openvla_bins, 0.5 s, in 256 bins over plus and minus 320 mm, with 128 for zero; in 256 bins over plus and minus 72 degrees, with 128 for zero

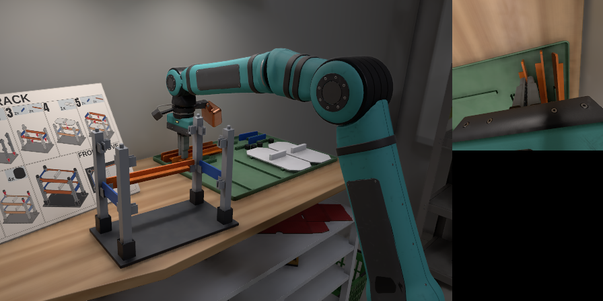R -132 11 1212, -4 95 32, -68 -26 68, 3. Camera 446, 4 -94 -33

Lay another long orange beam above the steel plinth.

139 103 100 128 109 121 0
